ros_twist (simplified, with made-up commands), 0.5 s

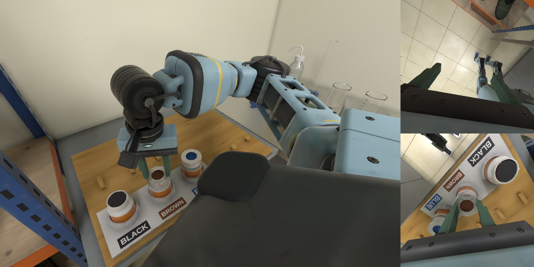R 382 -246 106, 0 0 -100, 75 66 0, 40. L 261 345 294, 0 0 -100, 0 -100 0, 110. Base. Head -56 40. Camera 141 -71 455, 43 -64 -64, -83 -55 0

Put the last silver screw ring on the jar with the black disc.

right_twist: {linear: {x: 0.111, y: -0.054, z: 0.041}, angular: {x: 0.01, y: 0.02, z: 0.46}}
right_gripper: {position: 0.070}
left_twist: {linear: {x: 0.000, y: 0.000, z: 0.000}, angular: {x: 0.00, y: 0.00, z: 0.00}}
left_gripper: {position: 0.110}
cmd_vel: {linear: {x: 0.000, y: 0.000}, angular: {z: 0.000}}
head: {pan: 0.00, tilt: 0.00}
